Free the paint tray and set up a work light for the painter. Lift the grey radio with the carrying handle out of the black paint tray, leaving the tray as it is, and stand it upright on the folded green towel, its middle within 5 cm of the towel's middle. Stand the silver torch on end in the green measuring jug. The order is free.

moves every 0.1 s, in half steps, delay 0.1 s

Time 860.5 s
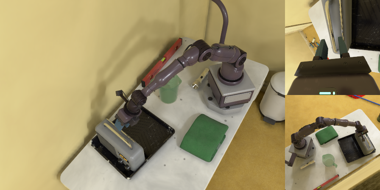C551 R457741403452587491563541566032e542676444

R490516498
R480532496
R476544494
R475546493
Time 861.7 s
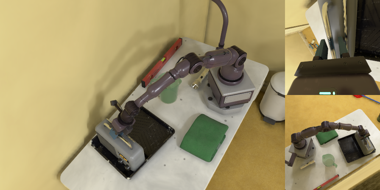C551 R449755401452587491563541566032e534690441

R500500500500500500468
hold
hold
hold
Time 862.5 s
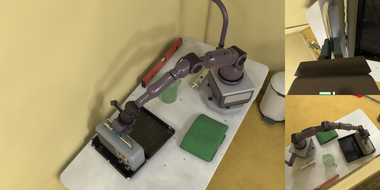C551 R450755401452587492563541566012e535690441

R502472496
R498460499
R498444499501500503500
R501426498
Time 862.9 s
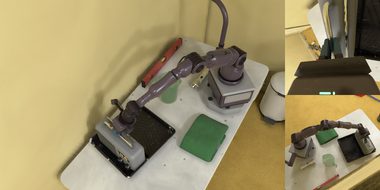C551 R450751400451587493562540567012e536688440

R500420500
R499424497
R498438499
R500458500
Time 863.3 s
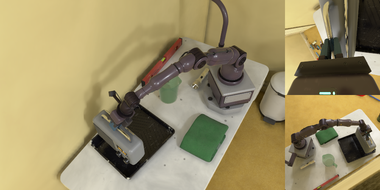C551 R450735400450586494562541567012e538683442

hold
hold
hold
hold
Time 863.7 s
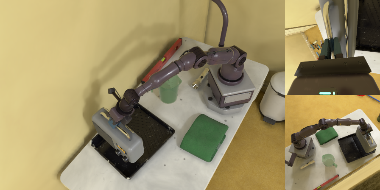C551 R450733400450586494562541567012e538683442

hold
hold
hold
hold
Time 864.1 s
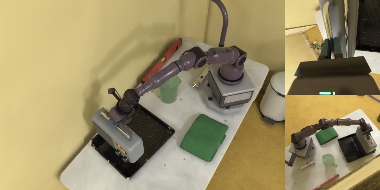C551 R450733400450586494562541567012e538683442

hold
hold
hold
hold
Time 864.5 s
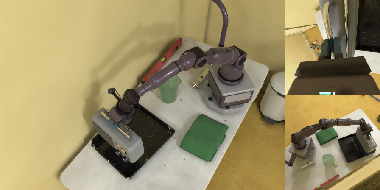C551 R450733400450586494562541567012e538683442

hold
hold
hold
hold
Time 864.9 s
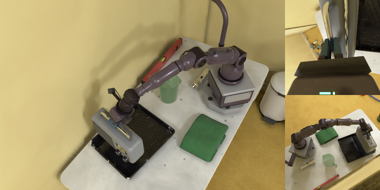C551 R450733400450586494562541567012e538683442

hold
hold
hold
hold
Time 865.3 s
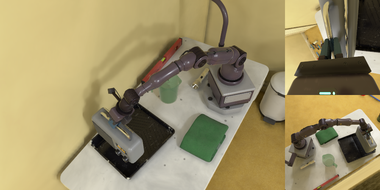C551 R450733400450586494562541567012e538683442

hold
hold
hold
hold
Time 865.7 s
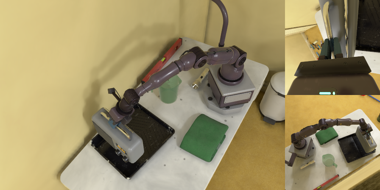C551 R450733400450586494562541567012e538683442

hold
hold
hold
R514492502499494502500
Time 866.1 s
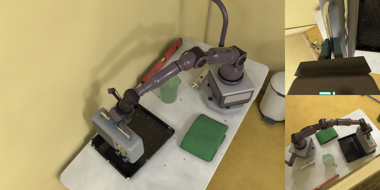C551 R450733400450586494562541567012e538683442

R527490503500488500500
R541488505499482497500
R550488506498478499500
R563488510500472500500
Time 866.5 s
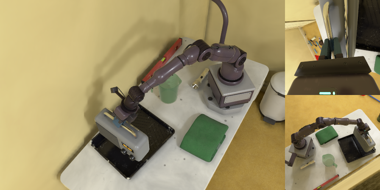C551 R457732401451586486552542574012e544673446

R573488512501468498500
R578486512501466498500
R580486511500466500500
R582486512498464499500
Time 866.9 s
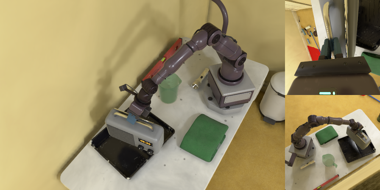C551 R474731403456586475532541585012e552661455

R583488514499464497500
R581488514501464498500
R581488514501464498500
R581488514501464498500
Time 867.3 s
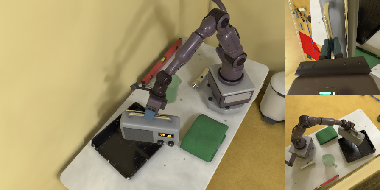C551 R491730406466586463508541591012e560654466

R583492514501464498500
R584492513500464500500
R582494512498464499500
R581494514501464498500
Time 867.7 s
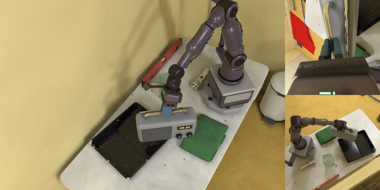C551 R509729408477586455483542589012e569649473

R582496516502464496500
R583498514501464498500
R583500514501464498500
R585502515501464498500
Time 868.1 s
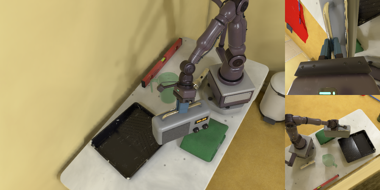C551 R527730411490587452460541582012e580647476

R584502517501464498500
R582502516501464498500
R579502515501464498500
R571512513501468498500
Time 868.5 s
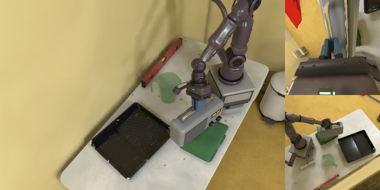C551 R544732414504587451439541568012e591646476

R560524513501474498500
R537534510503484499500
R517538505503492499500
R506532502
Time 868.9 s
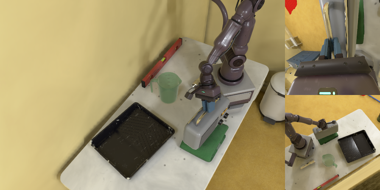C551 R553740416510587453431541560012e589646476

R502520501
R501506503501500498500
R501502503
hold
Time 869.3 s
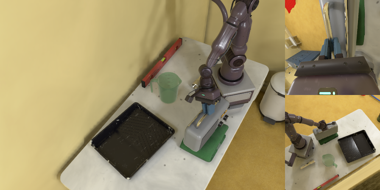C551 R553742416511587452431541559012e586646476

hold
hold
hold
hold
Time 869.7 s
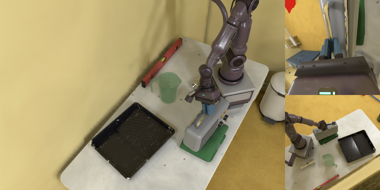C551 R553742416511587452431541559012e586646476

hold
hold
hold
hold
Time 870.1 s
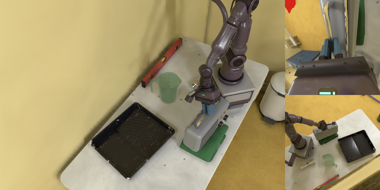C551 R553742416511587452431541559012e586646476

hold
hold
hold
hold
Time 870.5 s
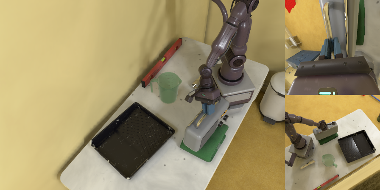C551 R553742416511587452431541559012e586646476

hold
hold
hold
hold
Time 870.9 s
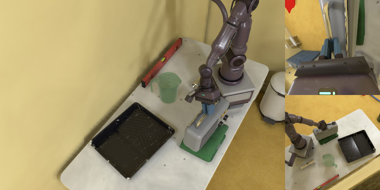C551 R553742416511587452431541559012e586646476

hold
hold
hold
hold
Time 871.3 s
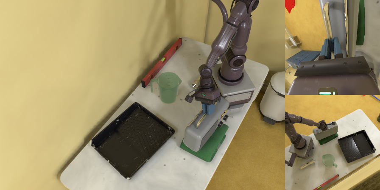C551 R553742416511587452431541559012e586646476

hold
hold
hold
hold
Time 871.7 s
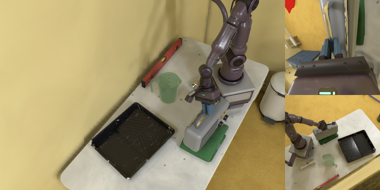C551 R553742416511587452431541559012e586646476

hold
R503508499501500498520
hold
hold
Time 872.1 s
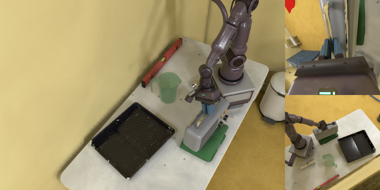C551 R554743416512587452431542559032e585646476

R500500500
R499496502
R497484507
R494472513
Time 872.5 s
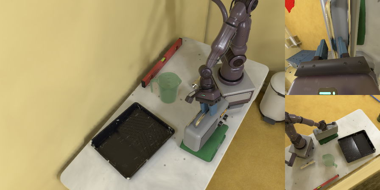C551 R554742417512587453431542559032e587646476

R494456519e560500502
R492446529503500499500e572504499
R490438544506500496500
R490446557510500491500
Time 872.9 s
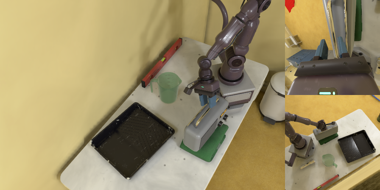C551 R552730423513588454432541560032e601647476

R493480567520502485500
R496516570527504479500
R497534571532506477500
R497538571532504477500
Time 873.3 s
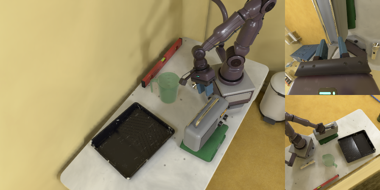C551 R551731438524592469439539569032e599646476

R497538573533504479500
R497538577535504480500
R498538584536502483500
R497538592535500485500
